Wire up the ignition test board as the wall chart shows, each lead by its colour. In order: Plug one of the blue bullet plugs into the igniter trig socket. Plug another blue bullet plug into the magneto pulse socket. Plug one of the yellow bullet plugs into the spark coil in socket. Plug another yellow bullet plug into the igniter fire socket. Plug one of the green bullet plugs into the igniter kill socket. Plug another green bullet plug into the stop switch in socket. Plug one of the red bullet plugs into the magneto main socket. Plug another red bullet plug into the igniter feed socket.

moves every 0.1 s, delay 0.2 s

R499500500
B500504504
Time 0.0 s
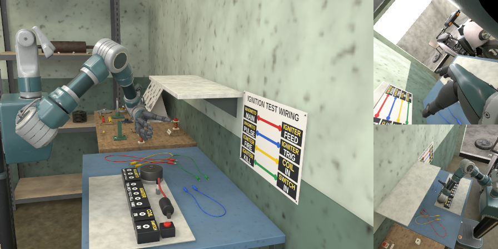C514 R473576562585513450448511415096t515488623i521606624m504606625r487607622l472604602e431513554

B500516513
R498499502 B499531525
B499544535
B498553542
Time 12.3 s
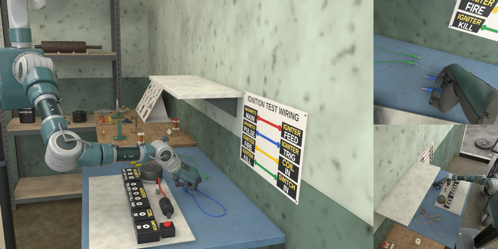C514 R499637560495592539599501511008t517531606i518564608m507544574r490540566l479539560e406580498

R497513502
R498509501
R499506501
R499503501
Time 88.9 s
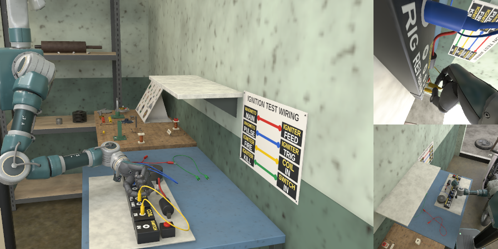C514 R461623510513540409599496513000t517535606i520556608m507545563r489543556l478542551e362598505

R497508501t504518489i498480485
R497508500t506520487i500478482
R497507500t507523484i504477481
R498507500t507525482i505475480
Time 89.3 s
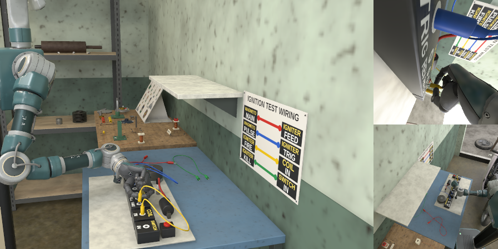C514 R461625511513540409599496513000t515536606i519557608m507545563r489543556l478542551e362598506

R498508501t507526481i506475479
R498510501
R497511500t508526481
R497513500
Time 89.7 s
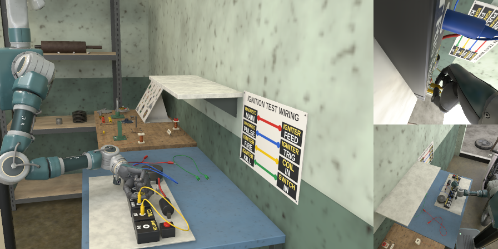C514 R461626510514540409599495513000t515537605i518557608m507545563r489543556l478542551e362598506

R497514500t507525482
R497513501
hold
hold
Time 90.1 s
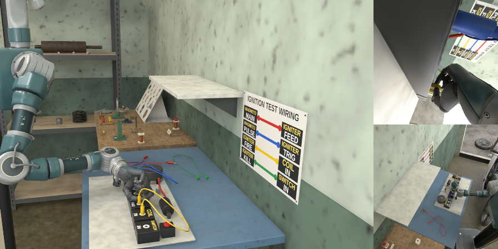C514 R460627510514540409599494513000t514538605i518557608m507545563r489543556l478542551e361599506

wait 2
R498504501t504513492i503485491e501499497
R498498501t501500500i500499500e501498496
R497497501t500499500i500501500e500498498
Rt499499500
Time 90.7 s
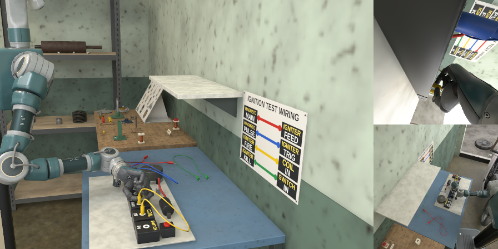C514 R460627510514541410599495513000t513537605i519557608m507545563r489543556l478542551e361598506

R498499501t500498499i500501499
Rt500497500i500501499
Rt501494501i499505499m500499504r500498503l500499503
Rt503496501i499505499m500498507r501497504
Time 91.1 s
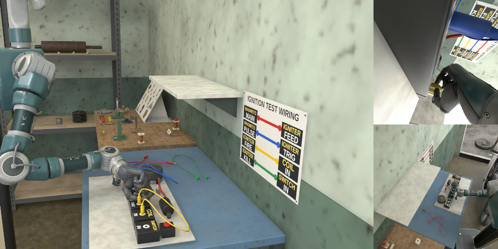C514 R460627510513541410599496513002t513535605i518560609m507545563r489543556l478542551e361598506

Rt503497501m500498507r500498506l501498506
Rt503499501i500501500m500500506r500500504
Ri500499500m500501505r500500503l500500503
Rt501500500r500500502l500500502
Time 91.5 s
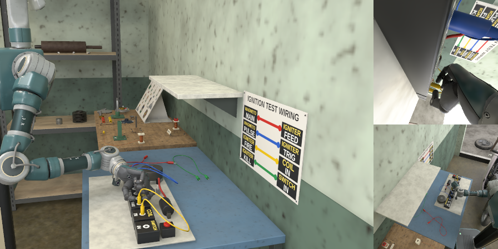C514 R460627510513540409599496513009t516530606i517566608m507543570r490540561l478540556e361598506

Rr500500502
Rr500500502
R499499502r500500502l501500501
R499495508t501502499i501497499r500500501
R499489515501499501500t500501500i500499500r500500501
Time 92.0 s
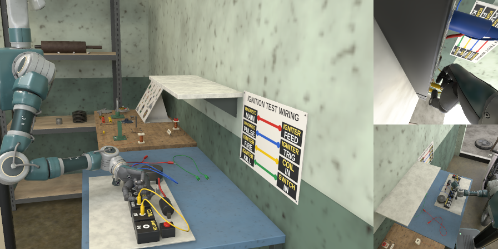C514 R460627510513540409599496513009t517530606i518565608m507544574r490541565l478539559e361598506

R503482519504496504500t500503499i500498499
R509476521507493508500t500500501i500500501
R518473526509493509500e529502500
R525475532510494509500e541505508
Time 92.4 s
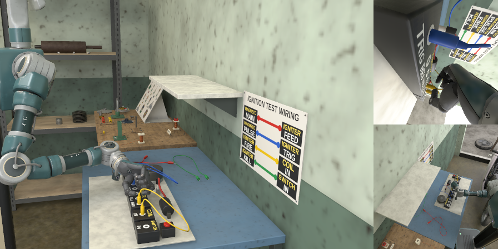C514 R460623515514543411599498515007t517531606i518563607m507544574r490540566l479539559e363599507

R531482537510495508500t500499500e547509519
R533490539509497506500e548510527
R534497539508500505500e546509533
R534502538507502504500
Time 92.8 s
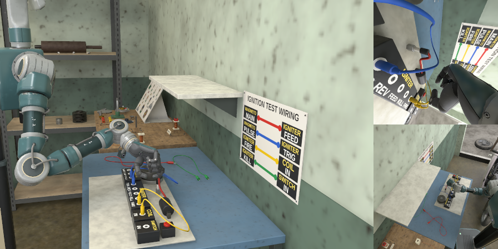C514 R471613531515558420596510525008t517531607i518563608m507544574r490540566l479539559e383602515

R533507538506502502500
R533510538506503501500
R532512537506504500500
R532514537505505500500
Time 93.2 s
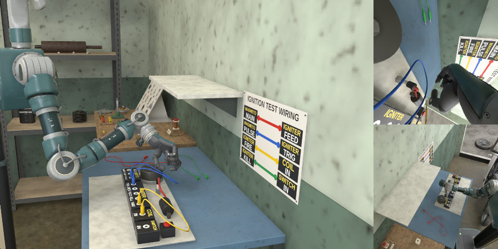C514 R485615548509565425596513523008t517531606i518563608m507544574r490540566l479539559e399604532

R532515537505506499500
R532515536505506498500
R531516536505507497500
R531517536505508496500
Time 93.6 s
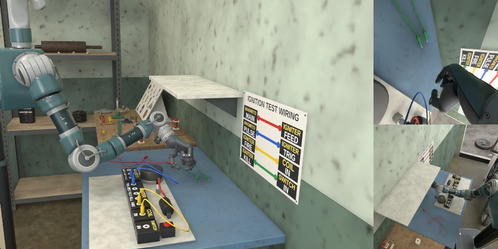C514 R497621563503570429598513517008t517531606i518563608m507544574r490540566l479539559e408603546

R532517536505509496500
R531517534505510495500
R528516530505511494500
R522515525504511494500
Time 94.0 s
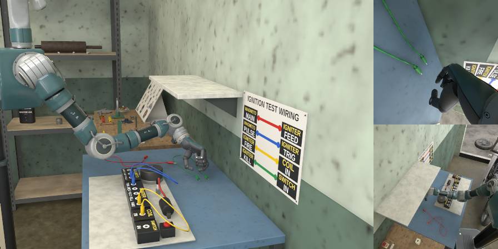C514 R512630581496576435600508504008t517531606i518563608m507544574r490540566l479539559e421592569

R513511516503509495500
R505507508503506496500
R501503501502503497500
hold
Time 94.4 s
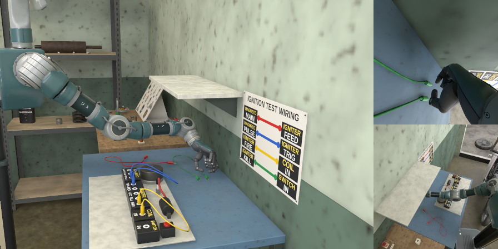C514 R520636591492580440599501489008t517531606i518563608m507544574r490540566l479539559e428581581

hold
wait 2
R498499500
R497499500
hold
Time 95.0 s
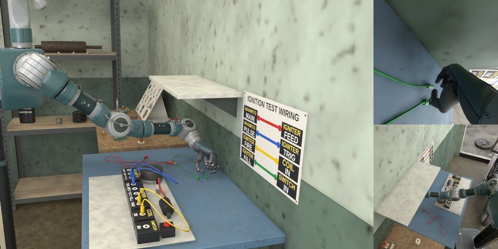C514 R521637591493581441599500488008t517531606i518563608m507544574r490540566l479539559e429581581

R497499500
hold
hold
hold
R498505500
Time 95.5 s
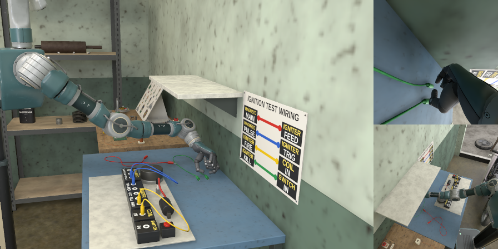C514 R520637591493581441599500488008t517531606i518563608m507544574r490540566l479539559e428581581

R498510500
R498511500
R498508500
R498505500
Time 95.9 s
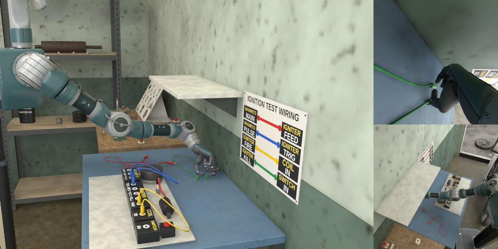C514 R520640591493580441599500488008t517531606i518563608m507544574r490540566l479539559e429580581

R498503500
hold
hold
Ri499501500
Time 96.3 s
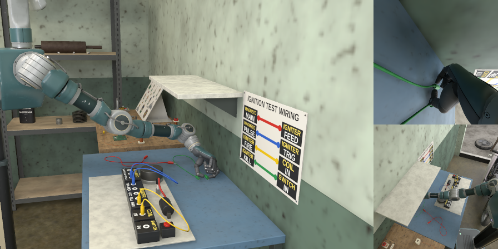C514 R520642591493581441599499488008t517531606i518563608m507544574r490540566l479539559e429579582

Rt500505500i500495500
hold
hold
Rt500499500
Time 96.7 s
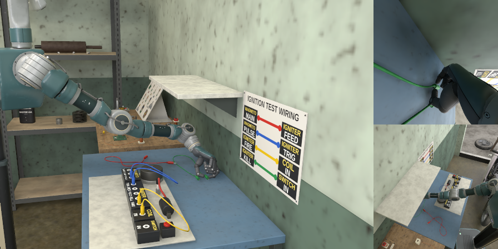C514 R521642591493581441599499488003t517534607i518560608m507544574r490540566l479539559e429579582

Rt501501498i501496498r500500499
Rt501506496i501492496m500500497r500500497l500500497
Rt501510494i502490494
Rt501509496i502491496m500500497r500500497
